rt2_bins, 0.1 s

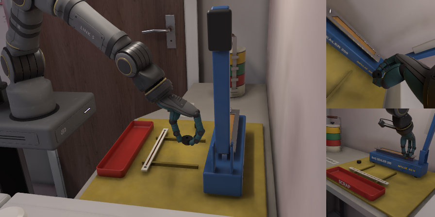R 572 -153 126, 1 0 -100, 100 -9 1, 18, tips 11 24 104, 18 56 105, 4 54 105. Base. Camera 716 -824 491, -26 89 -39, 97 25 -7

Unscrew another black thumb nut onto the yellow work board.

0 127 121 114 128 128 128 245 128 126 128 128 128 128 128 128 128 128 128 128
